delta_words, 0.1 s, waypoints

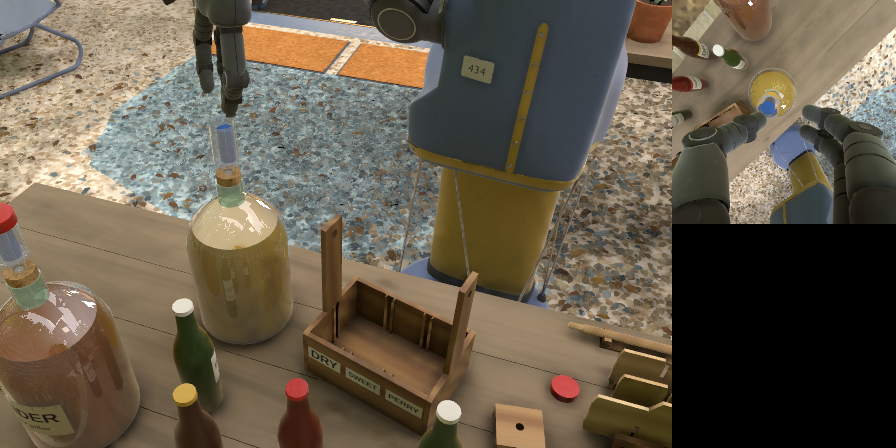R -160 401 771, -13 99 0, -37 -5 93, 45, tips 0 -35 177, 15 33 178, -15 33 179. Base. Camera 1560, 0 65 76, 100 0 0

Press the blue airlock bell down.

R down 4 away 5 tipnear 1 cw 8 tipleft 1 close 1t500500500i500500500m500500500 B500501500
